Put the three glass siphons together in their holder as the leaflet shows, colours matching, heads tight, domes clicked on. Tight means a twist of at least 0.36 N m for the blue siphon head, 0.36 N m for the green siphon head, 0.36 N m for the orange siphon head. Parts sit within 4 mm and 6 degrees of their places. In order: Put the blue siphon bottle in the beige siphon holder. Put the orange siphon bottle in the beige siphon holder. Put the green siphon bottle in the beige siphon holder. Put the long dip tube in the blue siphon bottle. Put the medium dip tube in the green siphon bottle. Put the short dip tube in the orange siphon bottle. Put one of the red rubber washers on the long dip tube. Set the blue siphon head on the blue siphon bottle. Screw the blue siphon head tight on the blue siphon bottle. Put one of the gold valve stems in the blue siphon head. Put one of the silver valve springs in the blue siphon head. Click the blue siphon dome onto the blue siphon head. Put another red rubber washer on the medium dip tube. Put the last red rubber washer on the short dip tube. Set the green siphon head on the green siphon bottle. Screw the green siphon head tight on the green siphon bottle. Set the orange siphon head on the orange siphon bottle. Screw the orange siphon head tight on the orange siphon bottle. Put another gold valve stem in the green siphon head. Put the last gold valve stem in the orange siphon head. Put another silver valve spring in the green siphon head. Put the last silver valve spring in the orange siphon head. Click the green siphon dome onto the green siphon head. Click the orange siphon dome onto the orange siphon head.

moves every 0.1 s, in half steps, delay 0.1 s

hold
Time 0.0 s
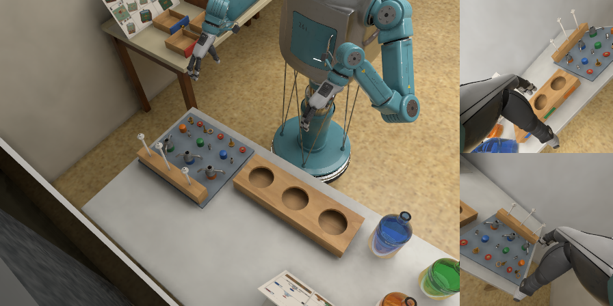C555 R458713495500600500429500430096t515488623i521606624m504606625e468713566 L552721436500600500571500570096t515512623i523394624m506394625e621722440

hold
Li501500500
Li502500500m501500500
Li502500500m502500500
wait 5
Rm500498500
Ri498500500m500481499
Ri496500500m500456485
Ri495500500m501445462
Rm502459456
Ri498500500
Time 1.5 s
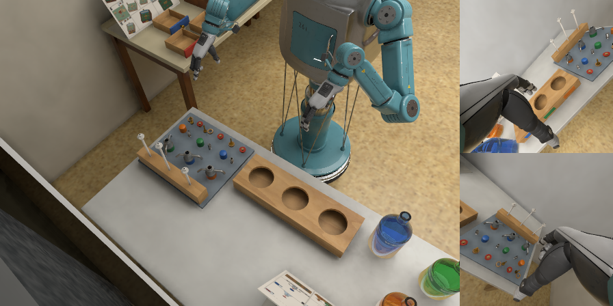C555 R458713495500600500429500430072t515488623i516604624m505546585e468713566 L552721436500600500571500570096t515512623i523394624m506394625e621722440

hold
Rm501498493
Rm500500495
R500494500 L500494500
R500480500e507484497 L500482500e502482501
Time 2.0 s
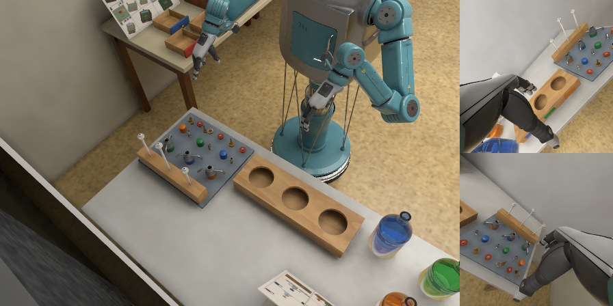C555 R458712495500600500429500430072t515488623i516605624m506543575e468712566 L552721436500600500571500570096t515512623i523394624m506394625e621722440

R502464501e511468498 L500464500e506462505
R502450501e513456499 L502450501e505450504
R502444501e509452494 L503444502e497448500
R498448499e508454496 L500448500e497452500
R498456499e510458500 L498456499e502456504
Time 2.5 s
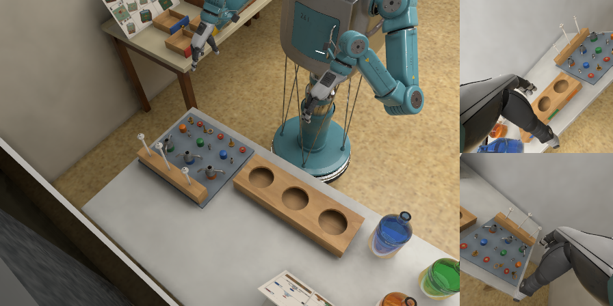C555 R458700495500600500429500430072t515488623i516605624m506544575e471701564 L552708436500600500571500570096t515512623i523394624m506394625e621710441

R500460500e509460501 L500458500e504456505
R502460501e510460503 L500460500e505458506
R500462500e512462501 L498462499e507456507
R498470499e514464505 L498470499e513458509
R498484499e512478504 L500482500e511472508
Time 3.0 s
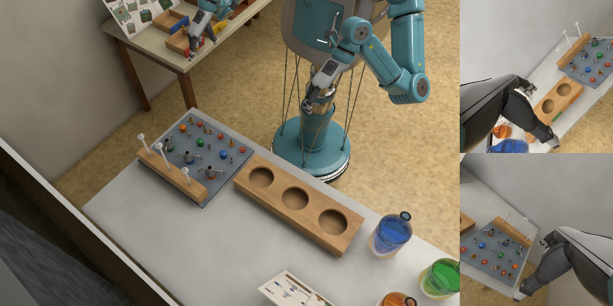C555 R457689495500600500429500430072t515488623i516605624m506544575e474691565 L552698436500600500571500570096t515512623i523394624m506394625e622698442

hold
hold
L498500499
hold
hold
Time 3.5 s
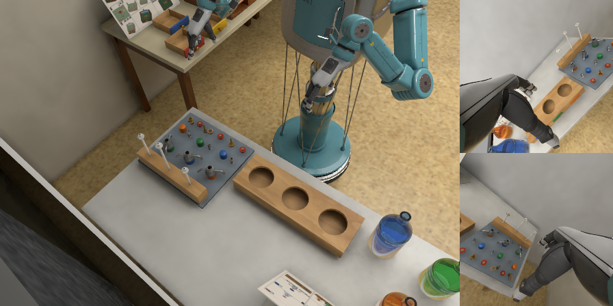C555 R457689495500600500429500430072t515488623i516605624m506544575e474690565 L552698436500600500571500570096t515512623i523394624m506394625e623697443

R498504486t500503501i500497501 L509504487t500497501i501506501m500503500e524488490
R492512467t500509501i499492501 L519508470t500492501i501512501m500509500e552472483
R487520443499500502500t500511501i499489501 L531514446500498500500t500489501i500514501m500512500e583456481
R479524426t500511500i500488500 L543520430t500488500i500512500m500512500e592456492
R476530414498500503500t500511500i500487500 L550524418t500489500i500511500m500512500
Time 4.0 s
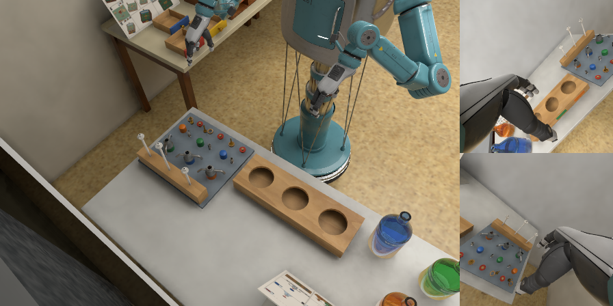C555 R454694482500600500429500430052t515500624i515591625m506544575e476689559 L559701424500600500570500571075t515499624i524411626m506407625e638690440

R475532408t500512500i500487500 L553524413499496502500t500488500i500511500m500512500
R475532405498502503500t500514500i500487500 L553522410t500486500i500511500m500512500e558488519
R473530404495502504500t500512500i500487500e507464446 L553524410499496502500t500489500i500505500m500510500e543494519
R473528404t500511500i500488500e508456444 L553524410500496500500t500496500i500504500m500505500e534492515
R472526406495500504500t500509500i500489500e518454437 L554522411500494500500t500497500m500504500
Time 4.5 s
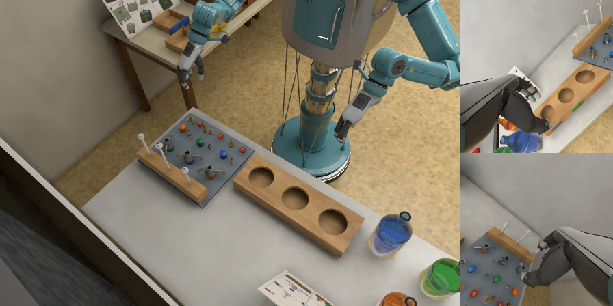C555 R447702457498600498428497430024t515518624i515572625m506543574e479681544 L573707401499600500568500573047t515485624i524423626m506422625e652686444

R476522414t500509500i500495500 L553522410i500503500m500502500
R479520426498502503500t500501500i500499500 L553524410497496500500t500490499i499506499m500506499
R487516449t501505499i501492499m500500499 L553522410497494500500t500499500i500501500m500501500
R493512473t500501500i500498500m501500500 L553522410i500498500m500499500
R495506489t500504499i500497499 L552520411497496500500
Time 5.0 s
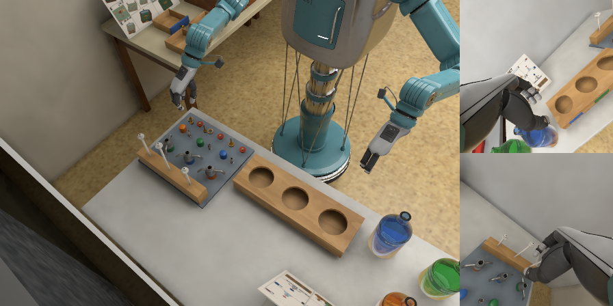C555 R444706443497600497428496431014t516525624i516565625m506543574e486670530 L588713377499600500565501576042t515482624i524425625m506425625e655683444

Rt500514497i501488497m500500498 L552520411497496500500
Rt499500500i500501500m499500500 L552522411498496499500
Rt501506499i501494499m500500499 L550522410498496499500
Rt500495502i499508502m500500501 L546522420
Rm500500501 L538520431500498500500
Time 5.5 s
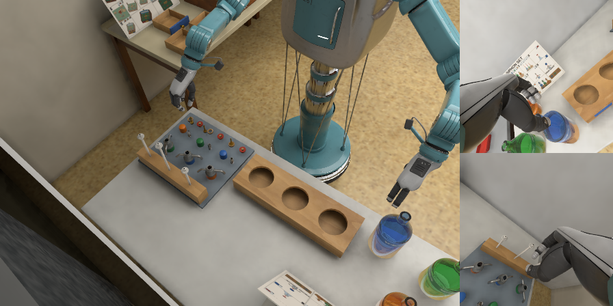C555 R444706443496600497428495431006t516531623i516560624m506543573e486670530 L600718357499600499563501578044t515482624i524424625m506424625e648680438

L526518454
L513514475
R500500500 L504508491
hold
hold
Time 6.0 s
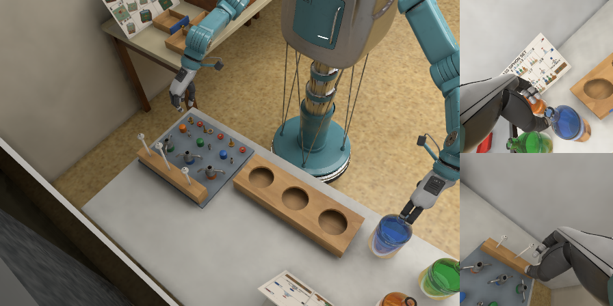C555 R444706443496600497428495431012t515528625i515566626m506544574e486670530 L604721350499600499563501578044t515482624i524424625m506424625e643679435

L498512499497498500500
L498526496
L498538496
L498540499
L500540500
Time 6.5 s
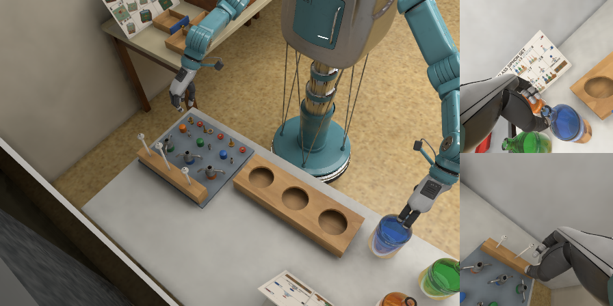C555 R444706443497600497428495431012t515528625i515566626m506544574e486670530 L603729349499600498562502578044t515482624i524424625m506424625e641681436

L500534500
L500526500
L500518500
L500510500
hold
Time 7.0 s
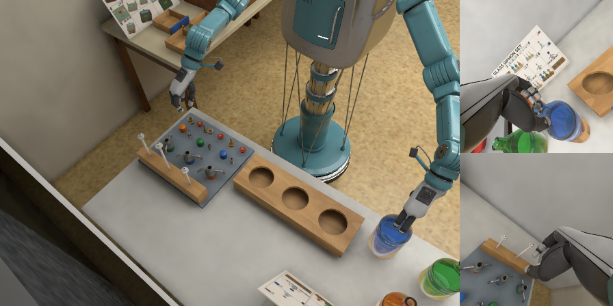C555 R444706443497600497428495431012t515528625i515566626m506544574e486670530 L603734349499600498562502578044t515482624i524424625m506424625e639683436

hold
Lt500497500i500503500m500503500
Lt500495500i500505500m500505500
Lt500495500i500505500
Lt500495500i500505500m500505500
Lt500496500i500505500m500505500
Lt500496500i500505500m500505500
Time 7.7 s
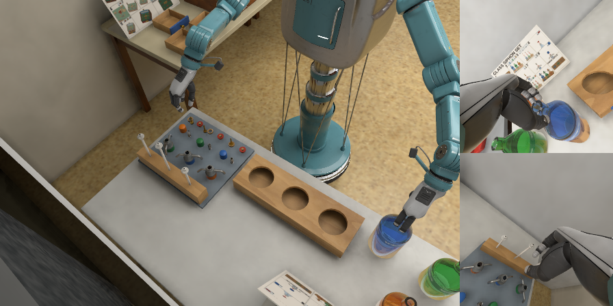C555 R444706443497600497428495431012t515528625i515566626m506544574e486670530 L603734349499600498562502578032t515477625i524430625m506430625e639683436

Lt500501500i500505500m501505500
Li500505500m501505500
Li500505500m500505500
Li500505500m500505500
Lt500497500i500501500m500501500
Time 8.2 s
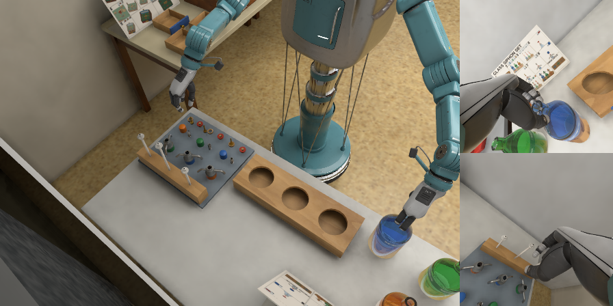C555 R444706443497600497428495431012t515528625i515566626m506544574e486670530 L603734349499600498562502578025t515478625i524438626m507438626e639683436

R500500500 Lt501488498i499505498m500504498
Lt502478494i498509496m499508495
Lt502473491i498513495m499512494
Lt502475492
Lt501482495i499510497m500509497
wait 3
L500488500
L498474499
L496456499t501481495m499510496
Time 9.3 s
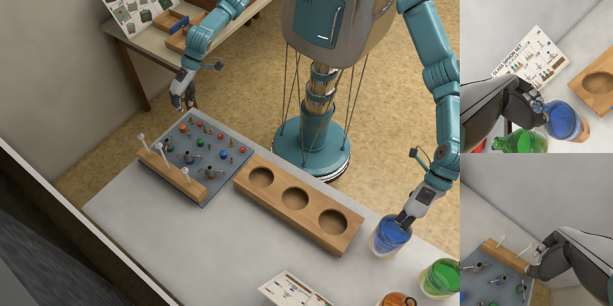C555 R444706442497600497428495431012t515528625i515566626m506544574e486670530 L604734349499600499562502578022t516475624i524438625m507438625e640683436

L493438503t501478494i497512496m499511495
L484424508498496499500t502476492i497513495m499512494
L472424512500494500500t502474491m500513494
L457430518500490500500
L444440523499488502500m499512495
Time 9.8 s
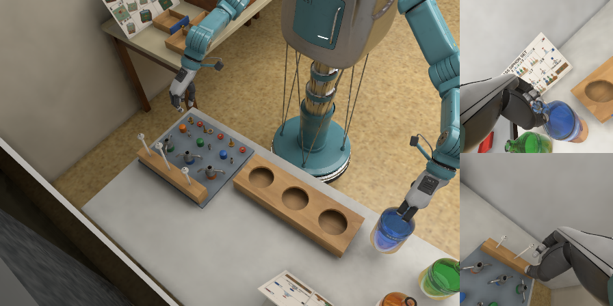C555 R444706442496600497428495431012t515528625i515566626m506544574e486670530 L598717351499600498559502581021t515474624i524438625m507438625e643679436

L429450530499486502500
L417460533500484500500
L413476536500482500500
L413488536499482502500
L421502534499486502500
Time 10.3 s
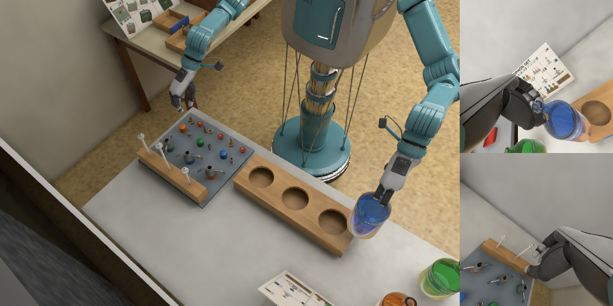C555 R443706442496600497428495431012t515528625i515566626m506544574e486670530 L579710359500600497547503588021t515474624i524438625m505438625e635682435

L432510530500490500500
L446518523500492500500
L460522518
L475520511500498500500
L485516507
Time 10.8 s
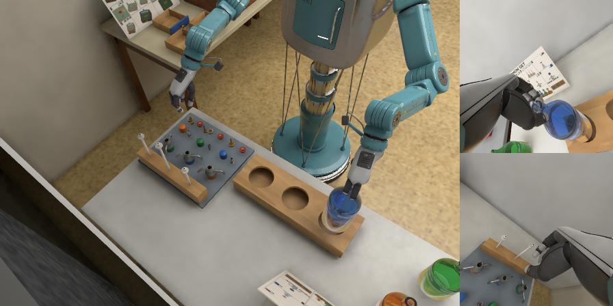C555 R444706442496600497428495431012t515528625i515566626m506544574e486670530 L564716365500600497540503592021t515474624i524438625m505438625e626687436

L495508504
hold
hold
hold
Lt501476492i498514495m500513494
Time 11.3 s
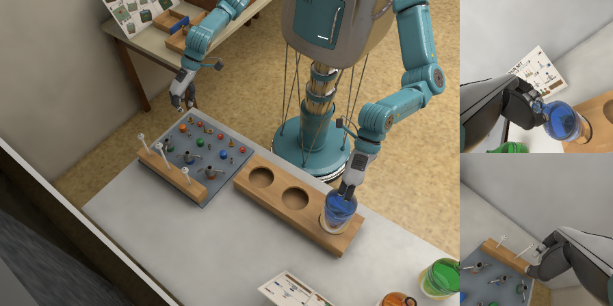C555 R444706442497600497428495431012t515528625i515566626m506544574e486670530 L563718365500600497540503592021t515474624i524438625m505438625e626688436

hold
L499492502
hold
hold
hold
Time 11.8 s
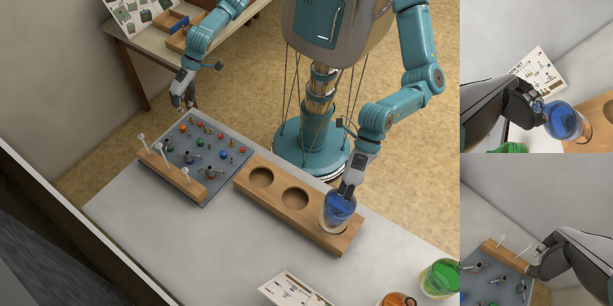C555 R444706442497600497428495431012t515528625i515566626m506544574e486670530 L563718365500600497540503592021t515474624i524438625m505438625e626688436

L500496503
L500500503
L500504503
L500506503
L500506503
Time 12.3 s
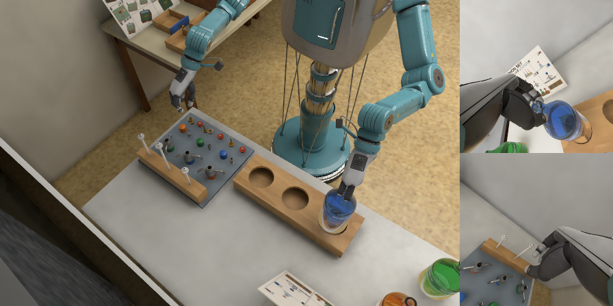C555 R444706442497600497428495431012t515528625i515566626m506544574e486670530 L563719365500600497540503592021t515474624i524438625m505438625e626688436

L500506503
L500504503
L502504501
L500506500
L500506500
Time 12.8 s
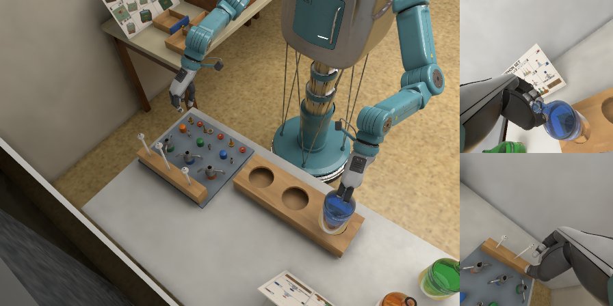C555 R444706442497600497428495431012t515528625i515566626m506544574e486670530 L563722365500600497540503592021t515474624i524438625m505438625e626689437

L500506500
L502504501
L502504501
L500504500
L500506500
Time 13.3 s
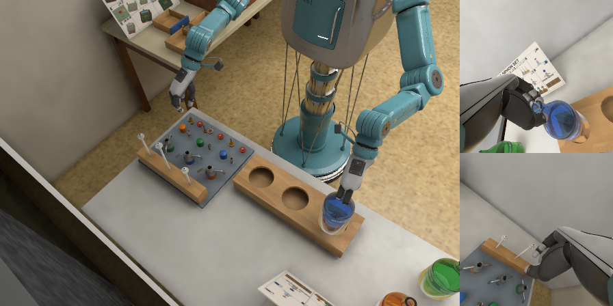C555 R444706442497600497428495431012t515528625i515566626m506544574e486670530 L563725365500600497540503592021t515474624i524438625m505438625e626690438

L499506502
L499504502
L500504500
L502506501
L500506503
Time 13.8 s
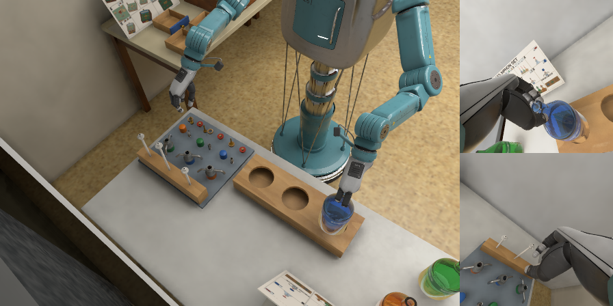C555 R444706442497600497428495431012t515528625i515566626m506544574e486670530 L563729365500600497540503592021t515474624i524438625m505438625e626691438

L499504502
L500504500
L500506500
L502506501
L500506503
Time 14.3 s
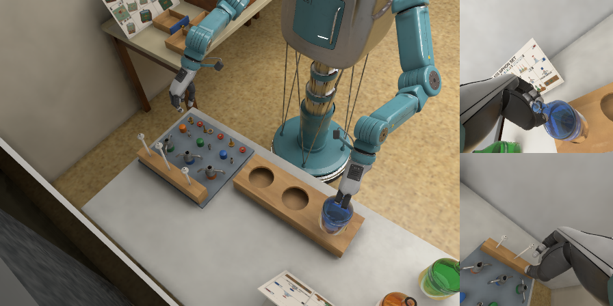C555 R444706442497600497428495431012t515528625i515566626m506544574e486670530 L563732365500600497540503592021t515474624i524438625m505438625e625692439

L500504503
L500506500
L500506500
L500496500t503475492
hold
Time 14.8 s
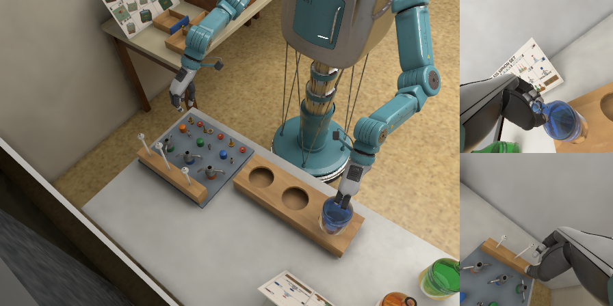C555 R444706443497600497428495431012t515528625i515566626m506544574e486670530 L563732365500600497540503592021t514474624i524439625m505438625e625692439

L500496500
hold
hold
hold
L500494500
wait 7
L500500500t503477493i497512496m500511495
Lt501489498i499506499m500505498
L500498503t500501500i501500500m500499500
Li501499500
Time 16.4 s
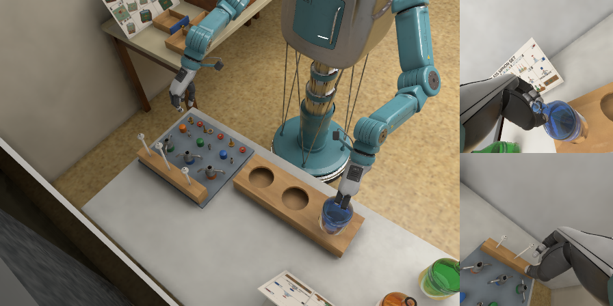C555 R444706443496600497428495431012t515528625i515566626m506544574e486670530 L563732365499600497540503592022t515475624i524438626m505438625e625692439

Lt500501500i500498500m500499500
Lt500502500i499498500m500498500
Lt500503500i500496500m500496500
L500502500t500507499i500490499m500488499
Lt501505500i500490500
Lt501503500m501493500
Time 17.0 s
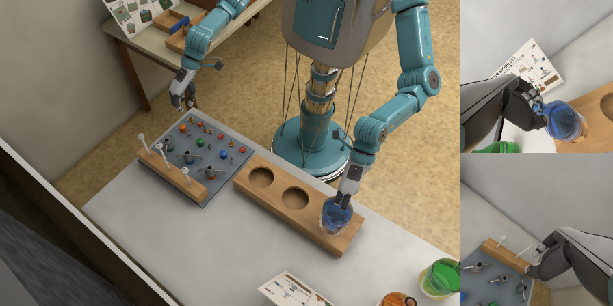C555 R444706443497600497428495431012t515528625i515566626m506544574e486670530 L563732365500600497540503592037t514481624i524430625m505428625e625692439

hold
Lt500499500
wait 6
L501492498
L501480498
L500466500
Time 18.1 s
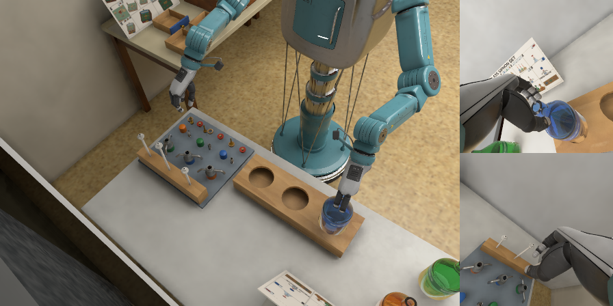C555 R444706443497600497428495431012t515528625i515566626m506544574e486670530 L563731365500600497540503592042t515482624i524425626m506424625e625692439

L500460500
L500464500
L500474500
L500486500
hold
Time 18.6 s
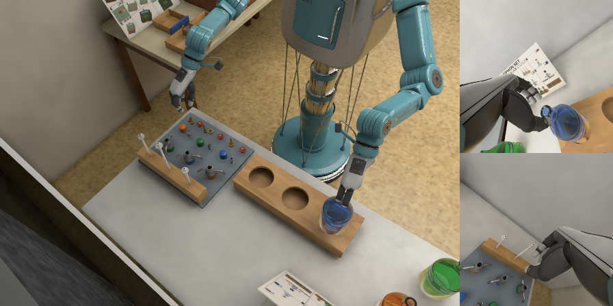C555 R444706443497600497428495431012t515528625i515566626m506544574e486670530 L563722365500600497540503592042t515482624i524425626m506424625e626689437

hold
L500500500
hold
B502502502
B508508506
B516517512
B524525519
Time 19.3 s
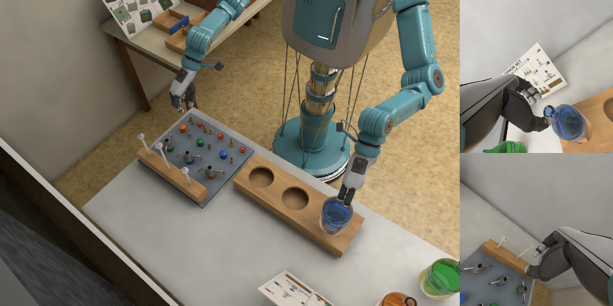C555 R445706439497600496429495430012t515528625i515566626m506544574e486670523 L565721363500600497539503592042t515482624i524425626m506424625e628689433

B531533525
B537539529
B541544532
B543546535
B544547536
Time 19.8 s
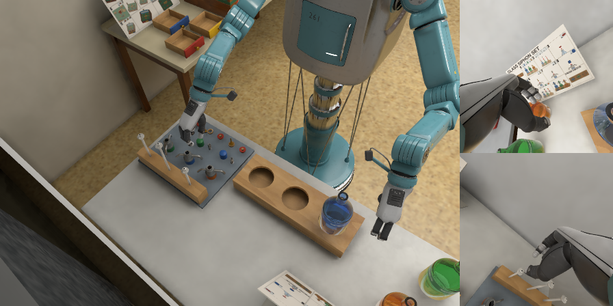C555 R458706397497600496436495423012t515528625i515566626m506544574e491670483 L586722334500600497529503596042t515482624i524425626m506424625e642689410

B544547535
B541544532
B537540529
B531534526
B525526521
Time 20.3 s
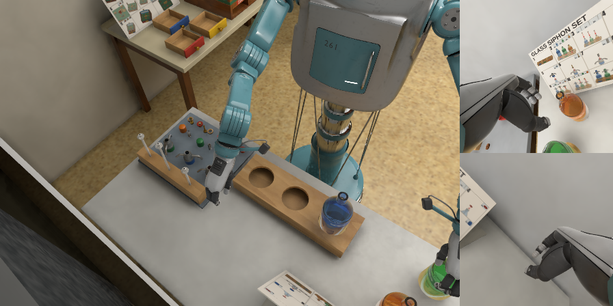C555 R480706349497600496446495416012t515528625i515566626m506544574e502670441 L615722303500600497517503598042t515482624i524425626m506424625e660689386

B518518514
B510510507
hold
hold
hold
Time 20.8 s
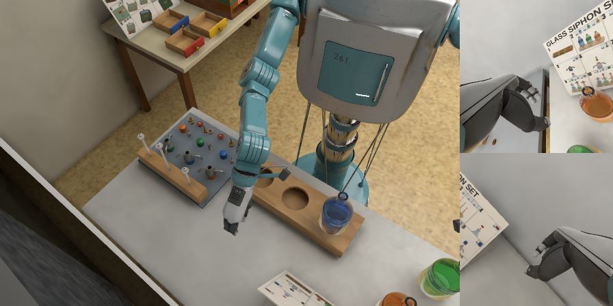C555 R488706336497600496449495414012t515528625i515566626m506544574e505670432 L624722295500600497514503599042t515482624i524425626m506424625e664689381

hold
hold
hold
hold
R489502515500502500500 L487506501t500501500i500499500m500499500
